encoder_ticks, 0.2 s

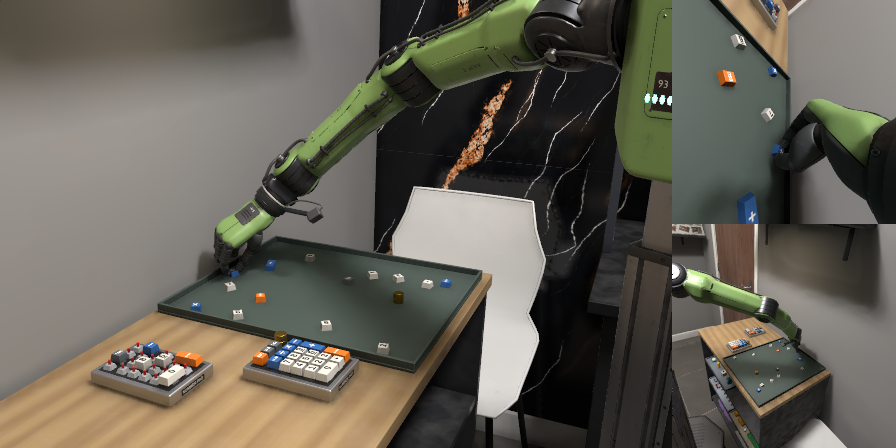R joints -44 73 55 15 56, 240 -739 23, 0 -42 -91, 100 1 -1, 4, tips 15 33 125, 16 59 126, 6 44 69, -10 41 61. Torso joints 728. Base. Camera 830 326 500, -59 -75 -31, -79 62 1
1544,2875,2673,2220,2680,4,15,33,125,16,59,126,6,44,69,-10,41,61,728,0,0,2048

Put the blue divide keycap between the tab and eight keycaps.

1504,2914,2674,2244,2733,0,16,39,123,17,55,125,6,44,69,-10,41,61,728,0,0,2048
